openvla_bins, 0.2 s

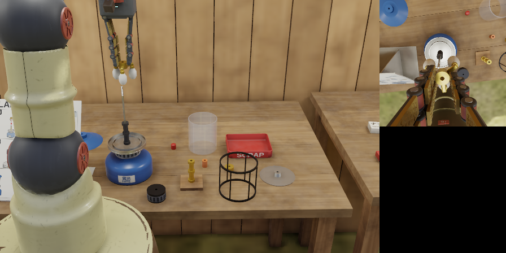R -190 -196 1270, 2 87 48, 100 2 -8, 21. Base. Camera 825, -1 -88 -48

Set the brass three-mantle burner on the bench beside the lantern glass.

155 127 138 128 128 128 26 128 128 128
